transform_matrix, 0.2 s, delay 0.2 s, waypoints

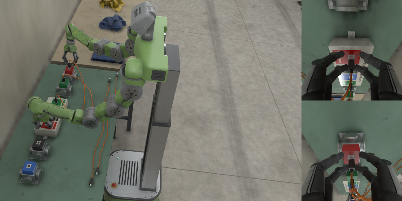R 574 -460 135, 1 33 -94, -100 2 -1, 36, tips 18 -26 146, 18 26 147, -18 14 144, -18 -15 144. L 595 126 95, 1 -32 -95, 100 -2 2, 36, tips 18 26 146, 18 -26 146, -18 -15 144, -18 14 144. Base. Camera 73 1337 1502, -6 -73 -68, -99 -3 12
right matrix: -0.013 -1.000 0.010 0.574 -0.944 0.016 0.329 -0.460 -0.329 -0.005 -0.944 0.135; gripper: 0.036; thumb: 0.018 -0.026 0.146; index: 0.018 0.026 0.147; middle: -0.018 0.014 0.144; ring: -0.018 -0.015 0.144
left matrix: 0.025 1.000 0.011 0.595 0.948 -0.020 -0.319 0.126 -0.318 0.019 -0.948 0.095; gripper: 0.036; thumb: 0.018 0.026 0.146; index: 0.018 -0.026 0.146; middle: -0.018 -0.015 0.144; ring: -0.018 0.014 0.144
base: 0.000 0.000 0.000

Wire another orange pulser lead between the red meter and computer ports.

right matrix: -0.013 -1.000 0.011 0.576 -0.945 0.016 0.328 -0.458 -0.328 -0.006 -0.945 0.121; middle: -0.018 -0.004 0.136; ring: -0.018 0.004 0.135
left matrix: 0.022 1.000 0.018 0.595 0.948 -0.015 -0.319 0.124 -0.319 0.024 -0.948 0.079; gripper: 0.035; middle: -0.018 0.004 0.135; ring: -0.018 -0.005 0.135
